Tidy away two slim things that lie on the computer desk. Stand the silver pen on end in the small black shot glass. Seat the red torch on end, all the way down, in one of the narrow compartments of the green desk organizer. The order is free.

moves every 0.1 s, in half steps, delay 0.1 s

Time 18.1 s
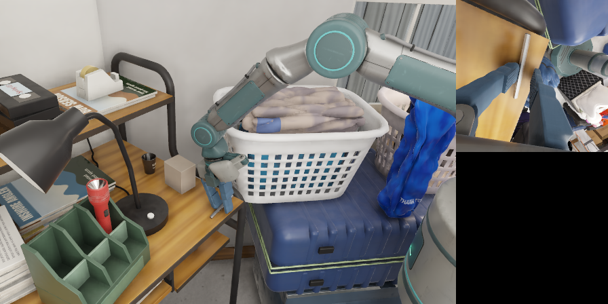C532 R511670443523597493580477444025e557540417

R519502488500502498503
R511498493510498495500
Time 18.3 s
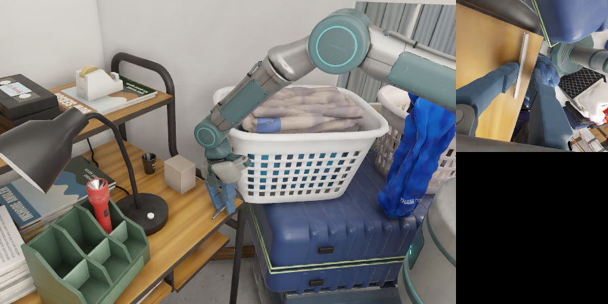C532 R512670442523597493578477442025e557538416

R500496498523494492500
R493494493529494493500
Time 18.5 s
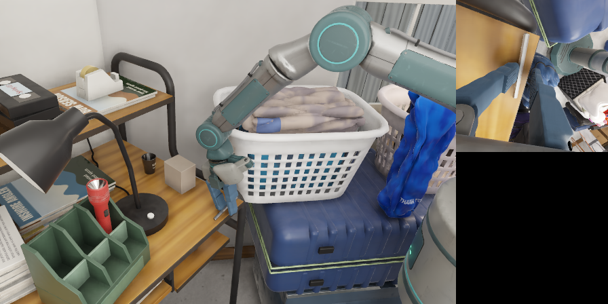C532 R513670441525597498579479442028e556538413

R491494487531494493500
R493494485533496493500
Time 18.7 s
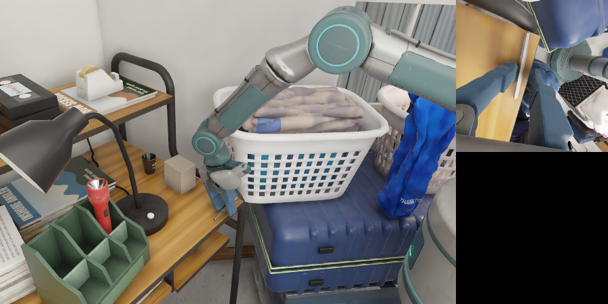C532 R512670440527596509579483441028e554538408

R493496485533496493500
R491496485531496493500
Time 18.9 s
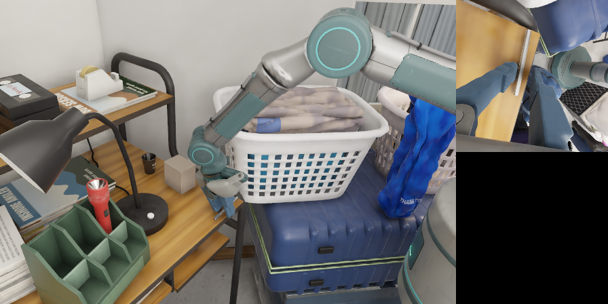C532 R511669439530593522580488441028e552539403

R491496485531496493500
R491496485533498493500
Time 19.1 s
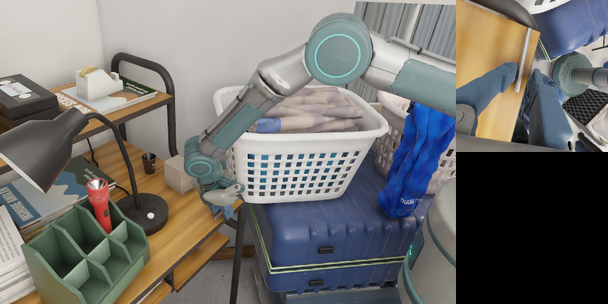C532 R509669437532589532580493441028e550541398

R491494485531500495500
R495494491518500496500
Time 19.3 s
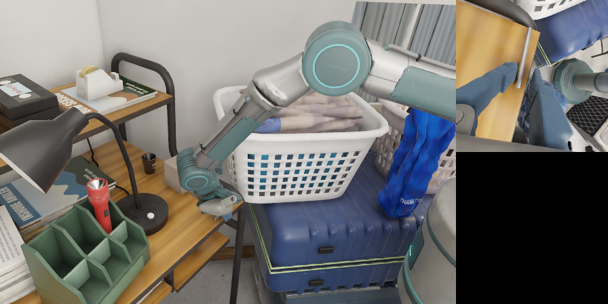C532 R508669435534584543580498441028e548544393

hold
R504498502
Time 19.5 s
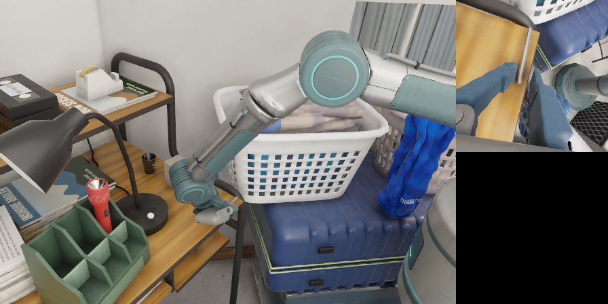C532 R507669434535581548580500440028e547546391

R504498500
hold
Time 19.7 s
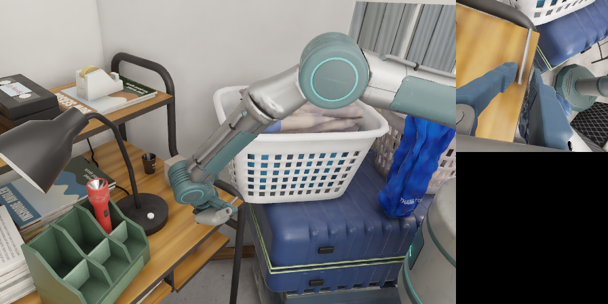C532 R507669435535581547580500440028e547546392

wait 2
R504498500
hold
R504496500
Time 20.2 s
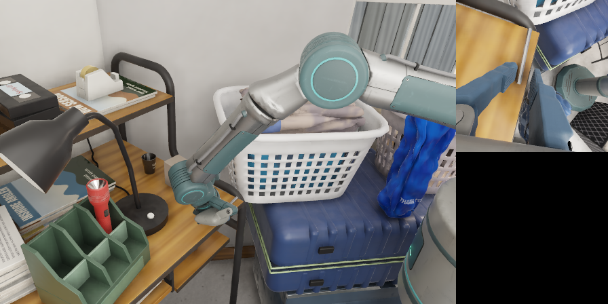C532 R508669434535581547580500441028e547546391

hold
hold
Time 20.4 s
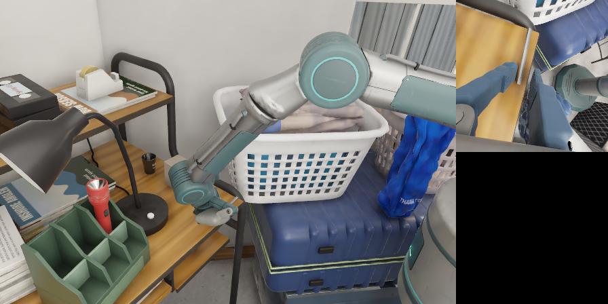C532 R508669434535581547580500441028e547545391

R502502504
R501506506500500500492
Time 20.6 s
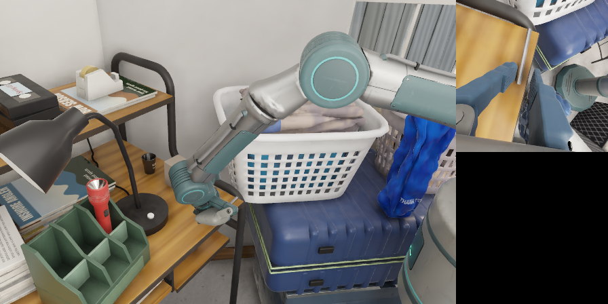C532 R507669435535581547580500441028e547546392

R503506506
R506502505500500502484
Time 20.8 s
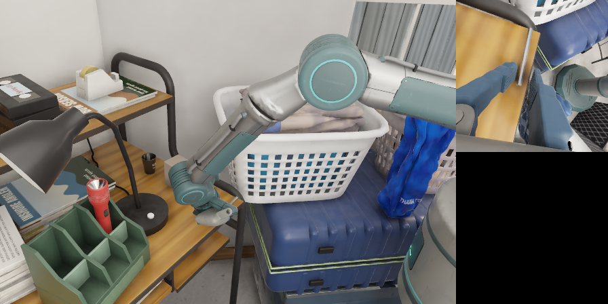C532 R508670435535581547580500441022e547547392

R506502503
R506502503
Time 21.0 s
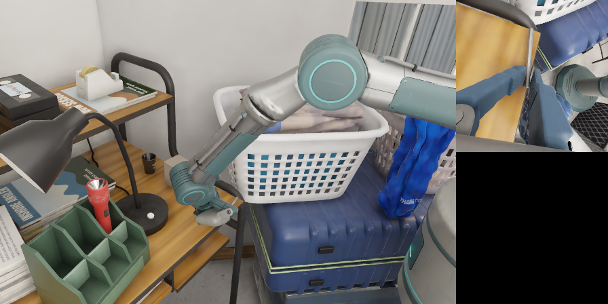C532 R508671436535581547580500440012e547546392

R504502504
hold
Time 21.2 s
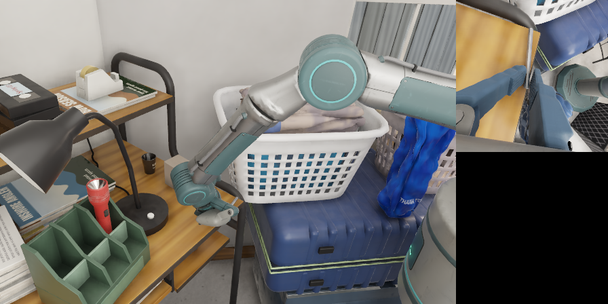C532 R508671436535581547580500440012e547547393

R504500500
R504500500500500500488
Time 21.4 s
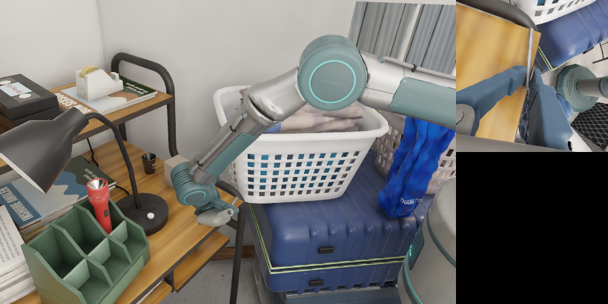C532 R508671436535581547580501440012e547547393

hold
hold
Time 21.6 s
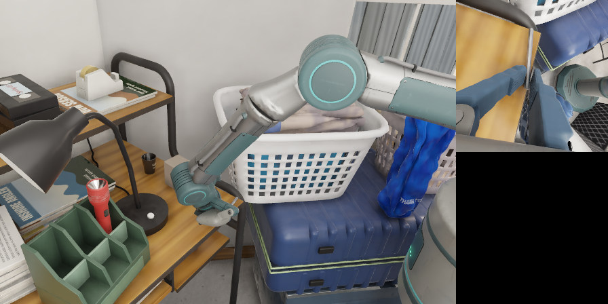C532 R508671436535581547580500440009e547547393

hold
hold
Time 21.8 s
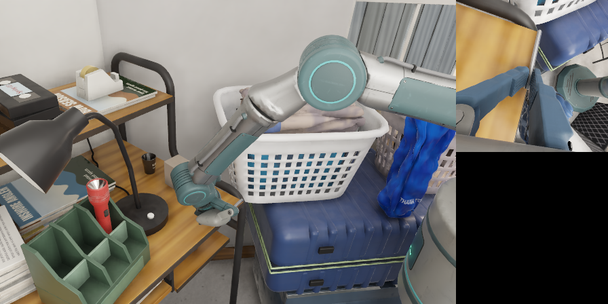C532 R508671436535581547580500440008e547547393

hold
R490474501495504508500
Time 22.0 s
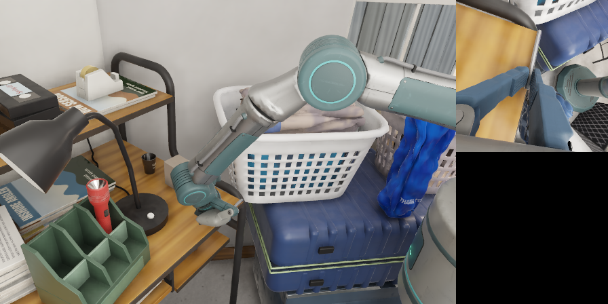C532 R508671436535581547580500440008e547547393

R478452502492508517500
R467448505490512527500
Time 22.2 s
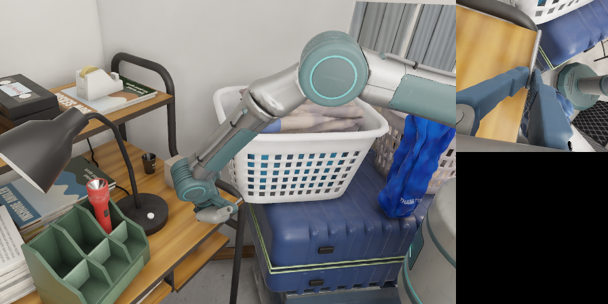C532 R506667436530584544579504438009e549541394

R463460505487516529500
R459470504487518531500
